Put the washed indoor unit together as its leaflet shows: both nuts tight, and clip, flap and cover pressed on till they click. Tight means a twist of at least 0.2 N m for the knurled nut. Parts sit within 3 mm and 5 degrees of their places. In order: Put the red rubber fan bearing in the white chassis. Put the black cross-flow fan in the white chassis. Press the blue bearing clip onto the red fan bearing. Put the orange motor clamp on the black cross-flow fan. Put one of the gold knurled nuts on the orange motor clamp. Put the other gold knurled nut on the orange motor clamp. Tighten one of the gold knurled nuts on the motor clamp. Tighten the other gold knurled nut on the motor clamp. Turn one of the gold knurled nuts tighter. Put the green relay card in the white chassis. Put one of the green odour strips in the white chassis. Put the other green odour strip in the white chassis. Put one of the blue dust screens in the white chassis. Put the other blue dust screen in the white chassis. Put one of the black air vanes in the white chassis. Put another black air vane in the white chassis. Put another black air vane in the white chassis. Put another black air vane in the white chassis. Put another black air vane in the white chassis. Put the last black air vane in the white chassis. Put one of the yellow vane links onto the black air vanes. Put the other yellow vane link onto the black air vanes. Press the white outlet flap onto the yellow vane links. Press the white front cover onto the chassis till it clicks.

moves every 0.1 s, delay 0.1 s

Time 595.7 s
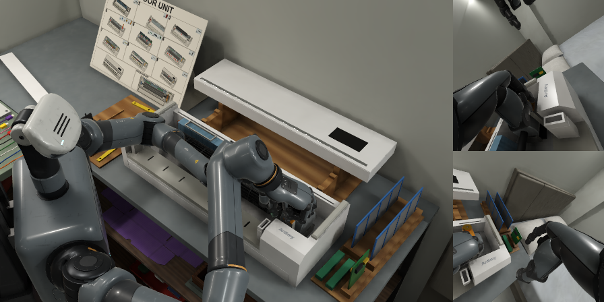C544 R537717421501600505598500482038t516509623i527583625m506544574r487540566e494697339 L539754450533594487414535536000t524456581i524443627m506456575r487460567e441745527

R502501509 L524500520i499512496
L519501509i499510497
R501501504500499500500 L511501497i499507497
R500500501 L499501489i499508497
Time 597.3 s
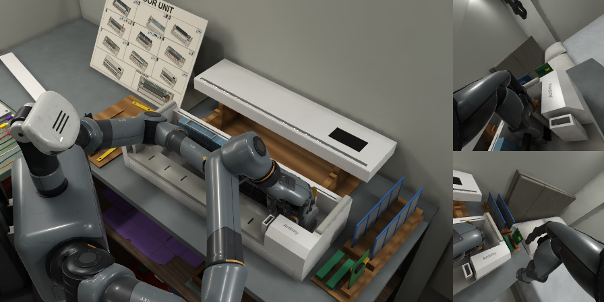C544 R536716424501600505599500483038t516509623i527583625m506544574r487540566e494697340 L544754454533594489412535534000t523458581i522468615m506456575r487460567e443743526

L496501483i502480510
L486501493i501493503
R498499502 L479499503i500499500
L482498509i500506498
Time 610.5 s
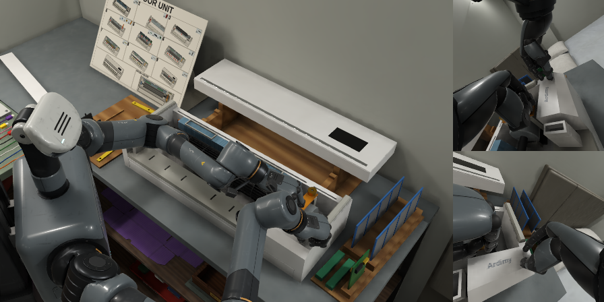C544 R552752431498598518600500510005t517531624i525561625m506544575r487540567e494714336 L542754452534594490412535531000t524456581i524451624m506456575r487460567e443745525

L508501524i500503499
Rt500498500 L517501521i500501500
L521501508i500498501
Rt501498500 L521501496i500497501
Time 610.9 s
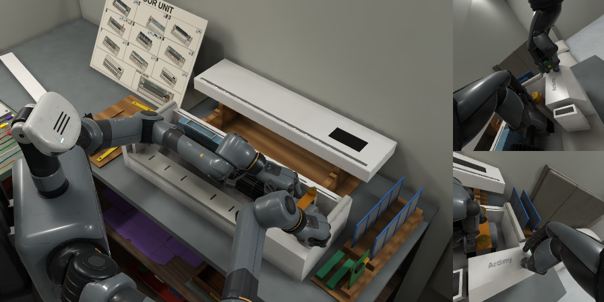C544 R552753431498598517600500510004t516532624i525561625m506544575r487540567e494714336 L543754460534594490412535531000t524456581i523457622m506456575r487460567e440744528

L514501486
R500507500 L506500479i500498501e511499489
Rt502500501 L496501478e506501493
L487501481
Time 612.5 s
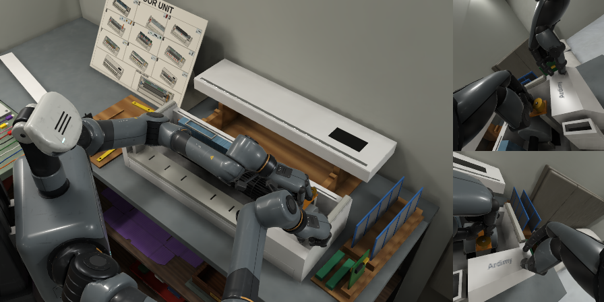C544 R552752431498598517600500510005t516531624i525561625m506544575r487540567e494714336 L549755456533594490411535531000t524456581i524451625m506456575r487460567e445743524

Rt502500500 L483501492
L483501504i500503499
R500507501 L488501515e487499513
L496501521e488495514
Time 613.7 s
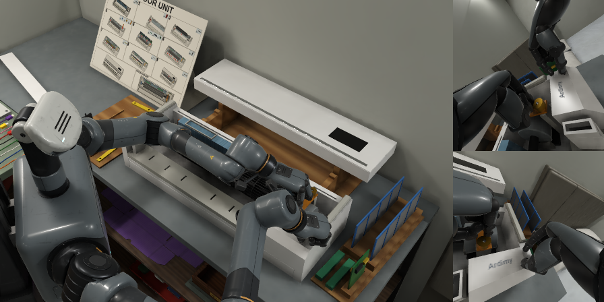C544 R552752431498598517600500510005t515531624i525561625m506544575r487540567e494714336 L549755456533594490411535531000t524456581i524451624m506456575r487460567e445743524

Rt502500500 L483501492i500503499
R500507501 L483500504i500504499
L489501515
L497501521i500503499
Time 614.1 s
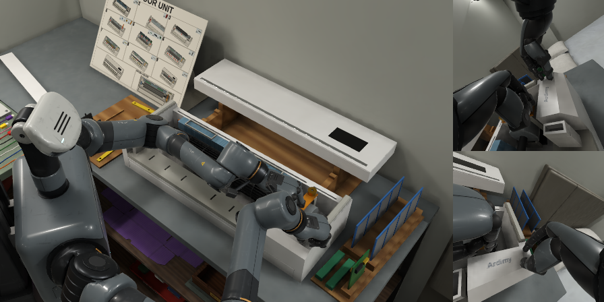C544 R552753431498598518600500510004t518532623i525561625m506544575r487540567e493714335 L542754452534594490412535531000t524456581i524451624m506456575r487460567e443745525

L508502523
L516501522i500499500
Rt499498501 L512500515i500498501
L506497508i500497501
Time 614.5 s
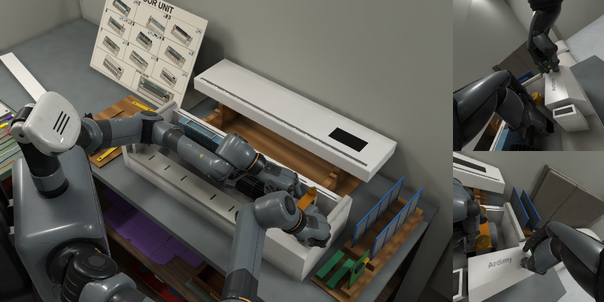C544 R552753431498598517600500510004t517532623i525561625m506544575r487540567e493714335 L543754460534594490412535531000t524456581i523456622m506456575r487460567e440744528

L502489501
Rt501499500 L503482496e508488500
L514486484i500499500
L524494475
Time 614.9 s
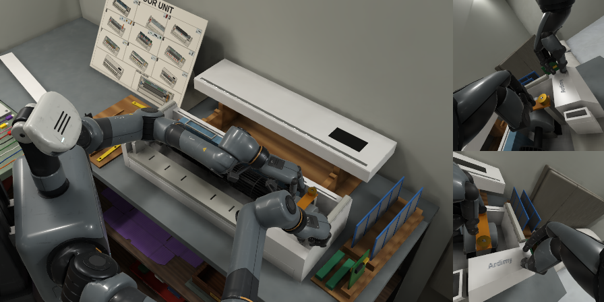C544 R552752431498598517600500510004t516532624i525561625m506544575r487540567e494714336 L544750461534594490412535531000t524456581i523453624m506456575r487460567e441741529

L518499481
hold
L501501501
hold
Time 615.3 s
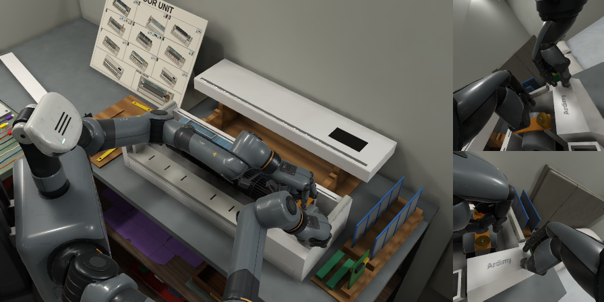C544 R552753431498598518600500510005t517531624i525561625m506544575r487540567e494714336 L551748454533594490412535531000t524456581i523453624m506456575r487460567e448739523

hold
Rt501499501
Rt501500501
hold
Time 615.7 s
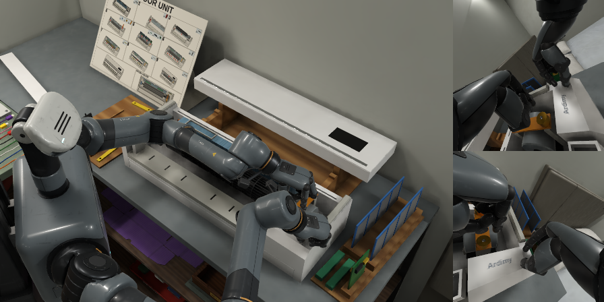C544 R552752431498598517600500510005t517531624i525561625m506544575r487540567e494714336 L551748454534594490412535531000t524456581i523453624m506456575r487460567e448739523

hold
L502508500
Rt501499500 L502514500
L501516500
L499514501
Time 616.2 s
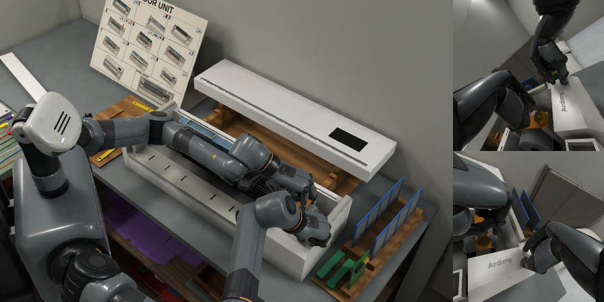C544 R552752431498598517600500510004t517532624i525561625m506544575r487540567e494714336 L551751454533594490412535531000t524456581i523453624m506456575r487460567e448741522

L497509502
L496503501
L492501495
L487501490i500501500
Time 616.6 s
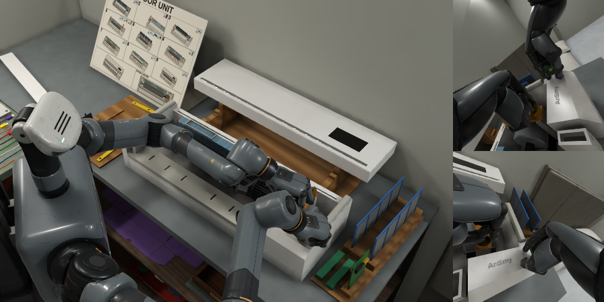C544 R552753431498598517600500510005t517531624i525561625m506544575r487540567e494714336 L549755454534594490412535531000t524456581i524452624m506456575r487460567e446743523

L483502495
Rt501500500 L483501504
L489501514i500503499
L497501520
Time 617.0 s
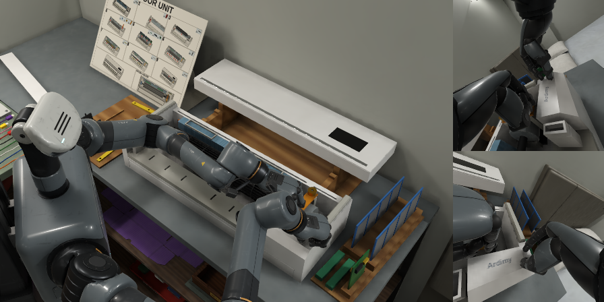C544 R552753431498598518600500510005t517531624i525561625m506544575r487540567e494714336 L542755452534594490412535531000t524456581i524451625m506456575r487460567e443745525

L508501524i500503499
L517501523
L521502509i500497501
Rt501498501 L521501496i500496502
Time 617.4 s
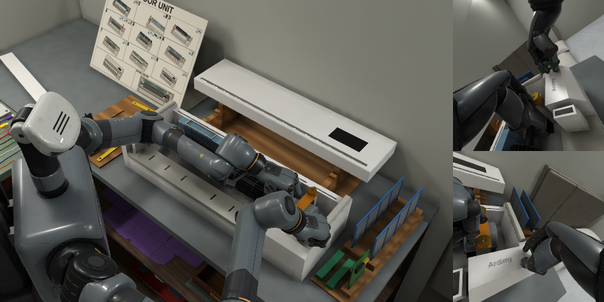C544 R552753431498598517600500510004t517532623i525561625m506544575r487540567e493714335 L543754460534594490412535531000t524457581i523457622m506456575r487460567e440744528

L514501485
L507500479e512499489
R500507500 L496501478i500499500e506501493
L488501482
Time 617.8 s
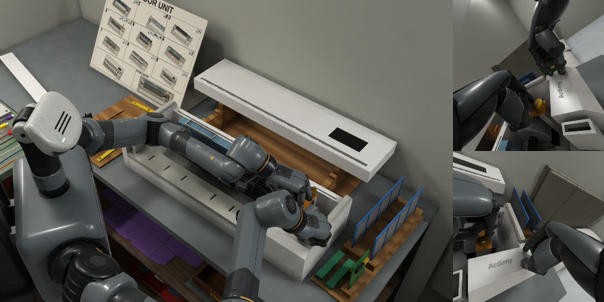C544 R552753431498598517600500510005t516531624i525561625m506544575r487540567e494714336 L549755456533594490411535531000t524456581i524451624m506456575r487460567e445743524

Rt501500500 L483501494
L483500503i500502499
R500507501 L488499503i500498501
Rt499499500 L494497499
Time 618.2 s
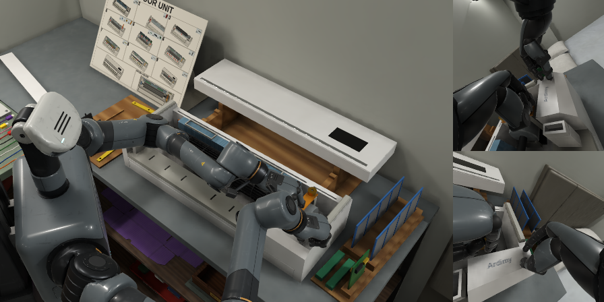C544 R552753431498598518600500510004t518532624i525561625m506544575r487540567e493714335 L542755452534594490412535531000t524456581i524452624m506456575r487460567e443745525

L500489499i500502500
L507482502
Rt500499501 L522486505
L534494506
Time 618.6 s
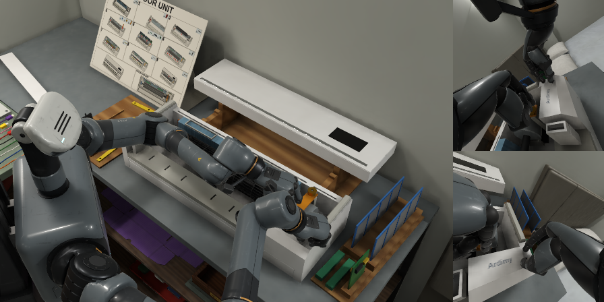C544 R552753431498598518600500510004t517532623i525561625m506544575r487540567e494714336 L542750452534594490412535531000t524456581i524452624m506456575r487460567e444743525

L526498504
Li500501500
hold
hold
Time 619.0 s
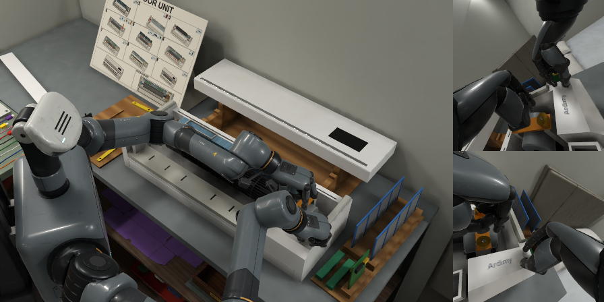C544 R552752431498598518600500510005t517531624i525561625m506544575r487540567e494714336 L551748454533594490412535531000t524456581i523453624m506456575r487460567e449739522

Li500501500
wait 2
Rt500498500
L501503500
L502508500
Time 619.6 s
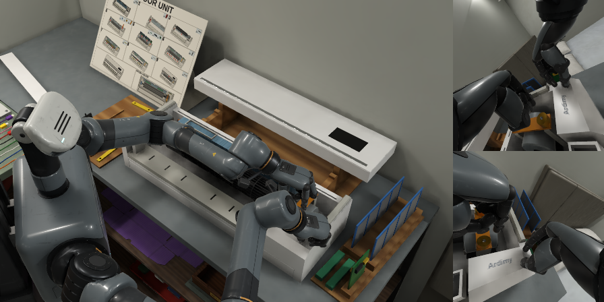C544 R552753431498598517600500510004t517532624i525561625m506544575r487540567e494714336 L551748454534594490412535531000t524456581i523453624m506456575r487460567e448740522

L502514501
L500516501
L499515501
L498509501
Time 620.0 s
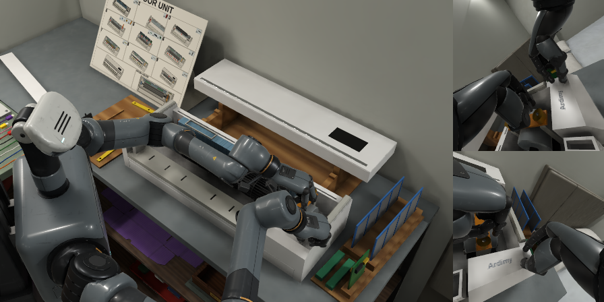C544 R552753431498598518600500510005t517531623i525561625m506544575r487540567e494714336 L551753454534594490412535531000t524456581i523453624m506456575r487460567e447742522

L496503501
L491501496
L487501491
Rt500499501 L483501494i500502499e493502506
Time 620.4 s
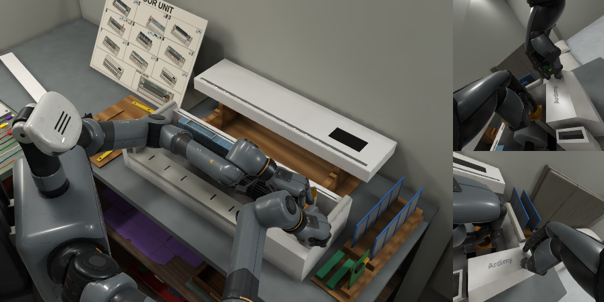C544 R552753431498598518600500510005t517531623i525561625m506544575r487540567e494714336 L548755454534594490412535531000t524456581i524450625m506456575r487460567e446744523

L483501503
L489501514
L495500520i500501500
L498499519i500501500
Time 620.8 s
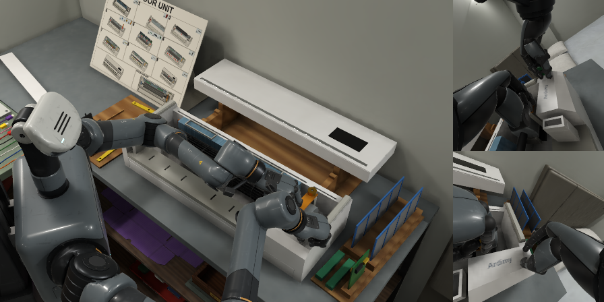C544 R552753431498598518600500510004t517532624i525561625m506544575r487540567e493714336 L541755453534594489412535532000t524456581i524450625m506456575r487460567e442745526

L500497515i500501500
Rt498497500 L501489505i500502499
Rt499498500 L504483500i500502499
L512487503
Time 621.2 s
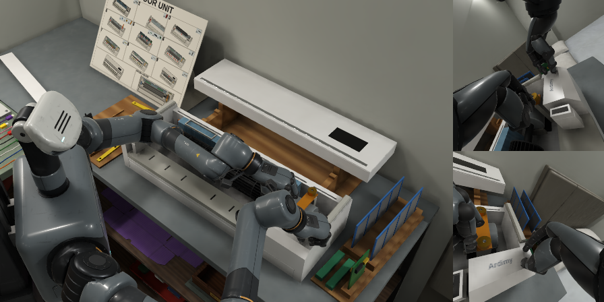C544 R552752432498598517600500510005t516531624i525561625m506544575r487540567e494714336 L540752458534594490412535531000t524456581i524453624m506456575r487460567e439744529

Rt500498501 L521496510
R501507500 L529499515i500501500
L533499517
L534499518i500500501
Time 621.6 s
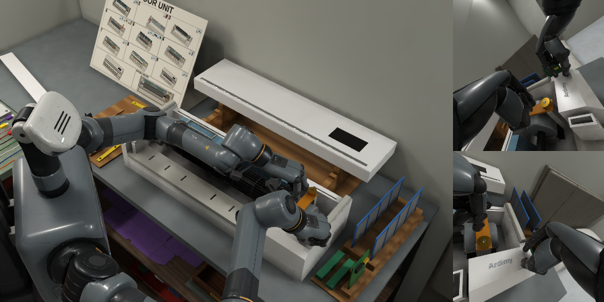C544 R552752431498598517600500510005t516531624i525561625m506544575r487540567e494714336 L548749462533594490412535531000t524456581i523453623m506456575r487460567e443740528

L533499518
L530500517
L525500515e509489495
L515500509
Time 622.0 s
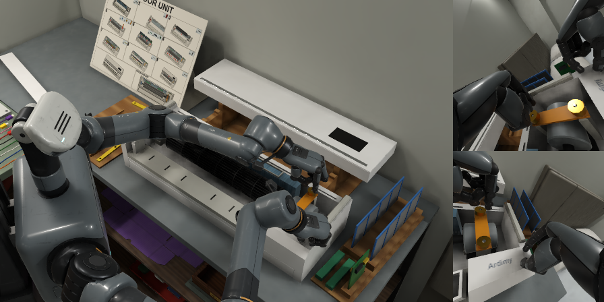C544 R552752431498598518600500510005t517531624i525561625m506544575r487540567e494714336 L562748469533594490412534531000t524456581i524452624m506456575r487460567e449735524

Rt500498500 L507500504
hold
hold
R500507500
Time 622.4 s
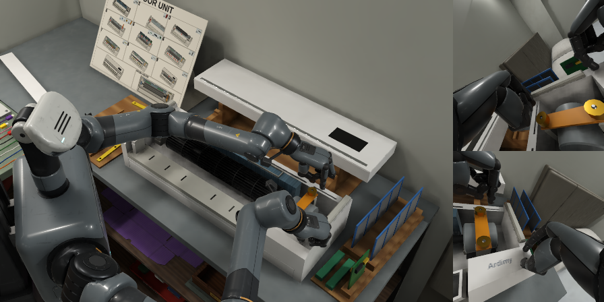C544 R552753431498598518600500510005t517531623i525561625m506544575r487540567e494714336 L566748472533594490412535531000t524456581i524452624m506456575r487460567e451733523

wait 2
L501508500
L501515500
L500517501
L499514501
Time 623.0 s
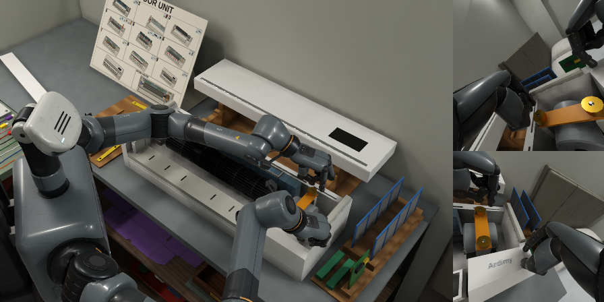C544 R552753431498598518600500510005t517531623i525561625m506544575r487540567e494714336 L566751471533594490412535531000t524456581i524452624m506456575r487460567e450735523

L497508501
L496503501
L492500496
L487501490
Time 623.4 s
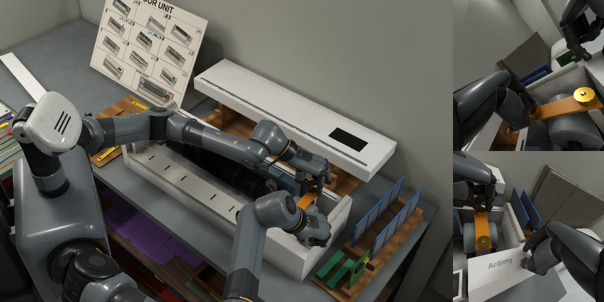C544 R552753431498598518600500510005t517531623i525561625m506544575r487540567e494714336 L564755472534594490412535531000t524456581i524452624m506456575r487460567e448737524

Rt500499501 L483501494
L482501503500500500500i500504499
L488501514i500504499
L497502521
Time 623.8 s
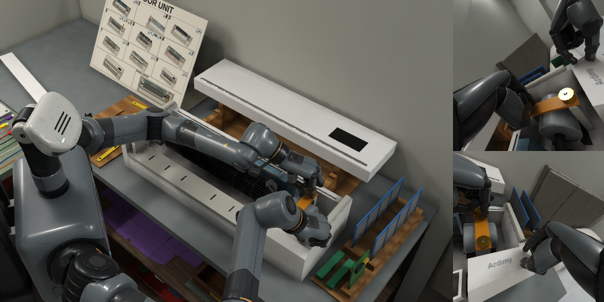C544 R552753431498598518600500510004t517532624i525561625m506544575r487540567e494714336 L557754470534593490412535531000t524456581i524451624m506456575r487460567e445739527

Rt499498501 L508501524i500503499
L517501523
Rt498496501 L521501509
L521501496i500498501
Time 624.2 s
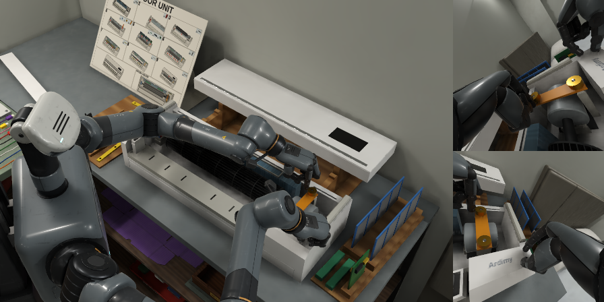C544 R552752431499598517600500510003t516533624i525561625m506544575r487540567e494714336 L558755478534594490412535531000t524457581i523456623m506456575r487460567e443738529

L514501486i500499500
R500508499t501498500 L506500480
L496500479
L487501481
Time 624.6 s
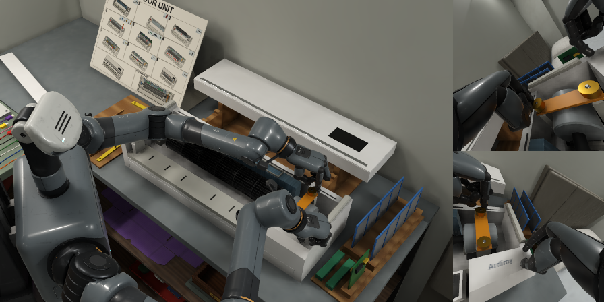C544 R552752432498598517600500510005t516531624i525561625m506544575r487540567e494714336 L564755474534594490412535531000t524456581i524452624m506456575r487460567e448737524

Rt501499500 L482502492
L482501505
R500507501 L488501515
L496501521e490495512
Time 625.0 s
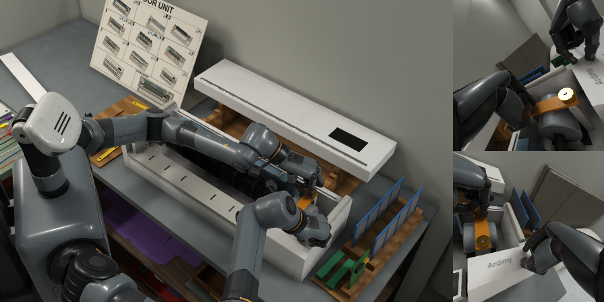C544 R552753431498598518600500510004t518532623i525561625m506544575r487540567e493714335 L557755469534593490412535531000t524456581i524452624m506456575r487460567e445740526

Rt499498501 L507501524e496492508
Rt498497501 L517501523
R502507502 L522502510i500499501
R502507500t499496501 L522501496i500498501
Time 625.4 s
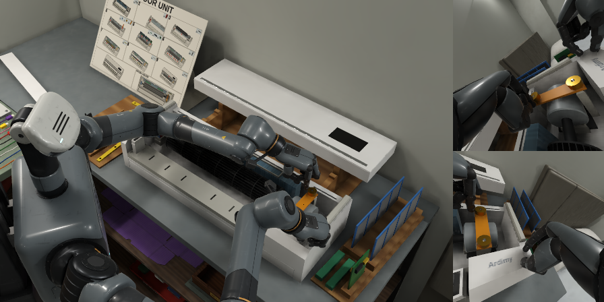C544 R552753431499598517600500510003t516533623i525561625m506544575r487540567e494714336 L558755478534594490412535531000t524458581i523456623m506456575r487460567e443738529

L514500486i500498501
Rt501498500 L506500480
R499507499 L496501479
L487501482
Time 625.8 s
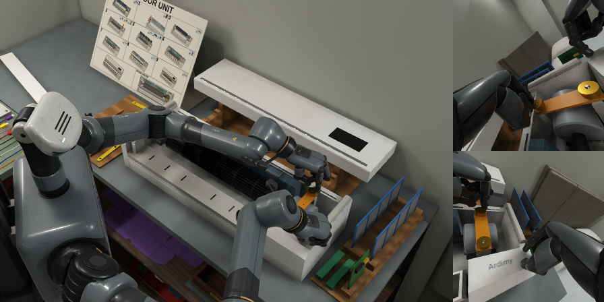C544 R552752432498598517600500510006t516530624i525561625m506544575r487540567e494714336 L564755474534594490412535531000t524456581i524451624m506456575r487460567e448737525

R500507499t501499501 L482501493i500503499
R500507501 L483501505
Rt499499501 L489501515
L497501521i500502499
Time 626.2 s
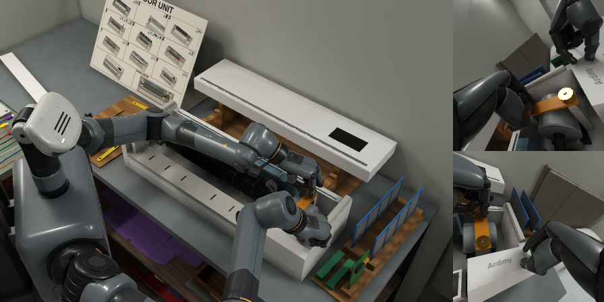C544 R552753431498598518600500510005t517531623i525561625m506544575r487540567e494714336 L557755470534593490412535531000t524456581i524452624m506456575r487460567e444740527

L507501524i500504499
L517501524
R502507502t498496501 L522501512i500499500
R501507500 L521502497i500498501
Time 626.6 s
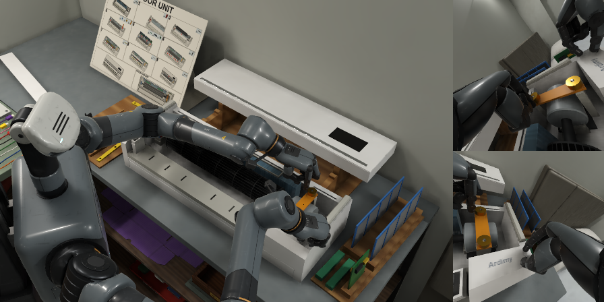C544 R552753431499598517600500510003t516533623i525561625m506544575r487540567e494714336 L558755478534594490412535531000t524457581i523457622m506456575r487460567e443738529

L514500485i500498501
L506500480
R500507499 L496500478
L488500482e497503502
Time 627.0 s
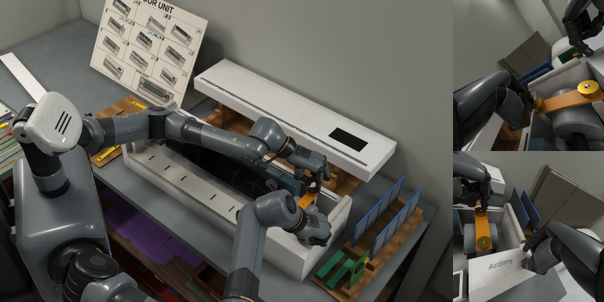C544 R552752432498598517600500510005t515531624i525561625m506544575r487540567e494714336 L564755474534594490412535531000t524456581i524451625m506456575r487460567e448738524

Rt501499500 L483501493i500503499
L483501505i500503499
R500507501 L489501515i500503499
L496501521i500504499
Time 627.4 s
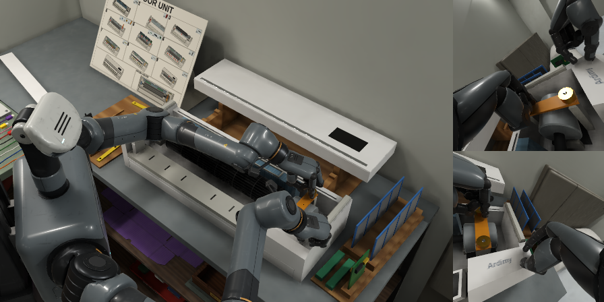C544 R552753431498598518600500510004t518532624i525561625m506544575r487540567e493714335 L557755470534593490412535531000t524456581i524451625m506456575r487460567e445739527

L507501524
Rt498497501 L517501526i500503499
R502507503t497496501 L521502514i500499501
R501507501 L521501498i500498501
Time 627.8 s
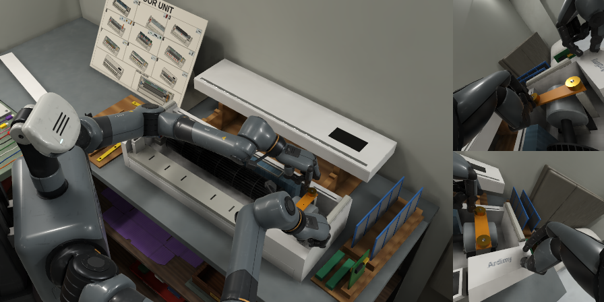C544 R552753431499598518600500510004t517532623i525561625m506544575r487540567e493714336 L558755477534594490412535531000t524456581i523458622m506456575r487460567e443738529

R500507498 L514500485i500499501
L506500480i500498501
Rt501498501 L496501479i500499500
Rt501499501 L487501481
